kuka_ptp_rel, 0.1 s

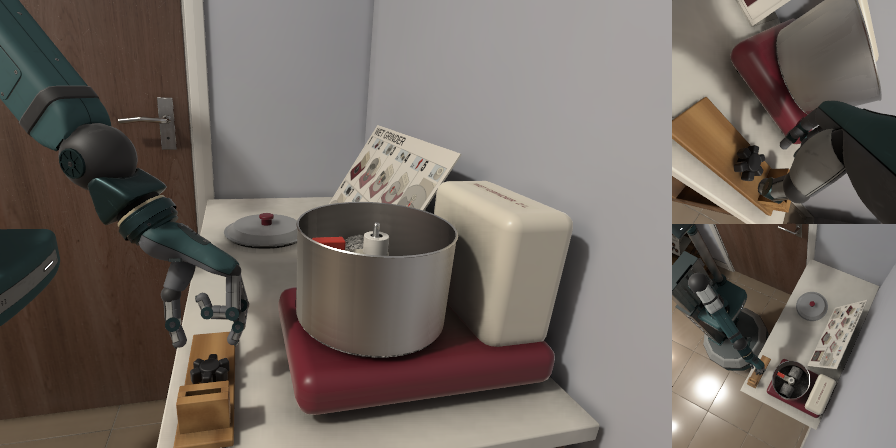R joints 24 5 133 1 -31, 476 -193 855, 0 -34 -94, 100 0 0, 29, tips 15 16 125, 15 77 126, 7 44 74. Torso joints 477. Base. Camera 556 -629 1149, 15 93 -33, 99 -14 4

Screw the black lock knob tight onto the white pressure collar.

PTP_REL {A1 0.05, A2 0.62, A3 0.05, A4 -0.45, A5 0.61}
GRIP(29.7)
